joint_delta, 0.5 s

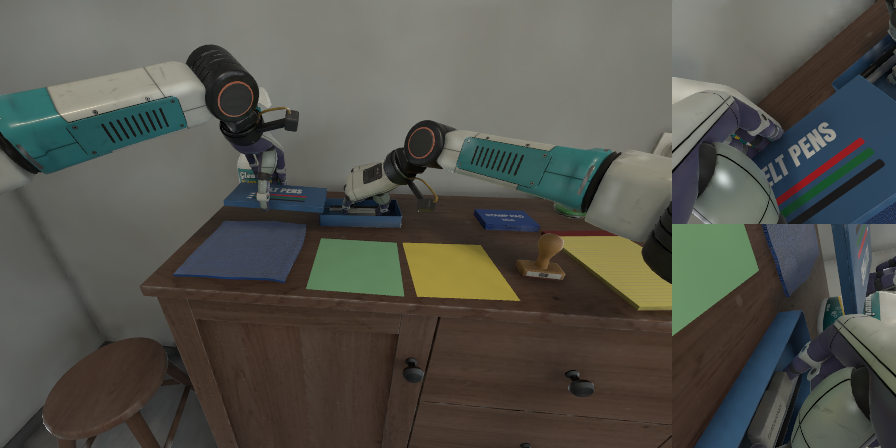R joints 109 22 -94 64 110 -43 -70, 773 4 24, 57 3 -82, -5 100 0, 34, tips 14 11 122, 15 86 123, 7 33 70, -8 28 65, -17 31 56. L joints 115 41 -85 88 70 -76 48, 704 177 89, 0 0 -100, -100 0 0, 90, tips 15 6 123, 21 -100 120, 4 -98 123, -12 -98 120, -28 -93 102. Torso joints 170. Camera 208 9 299, 87 8 -48, 9 -100 0

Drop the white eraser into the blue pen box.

R512500507500501485506506t500496500i500503500m500501504r500500503l500500503 L500500500500500500500485t499475501i500507502m501511501r500502500l500499500
